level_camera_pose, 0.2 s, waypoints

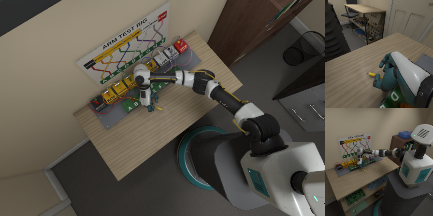R -28 1034 220, 50 85 -18, -34 0 -94, 11, tips 17 29 107, 17 66 108, 7 44 74, -10 41 66, -22 39 59. Base. Camera 1096, 1 98 19, 100 -1 0
R493759305550585482466500406011t500500500i500500500m500500500r500500500l500500500 B500500500

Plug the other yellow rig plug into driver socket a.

R493762305550585482466500406011
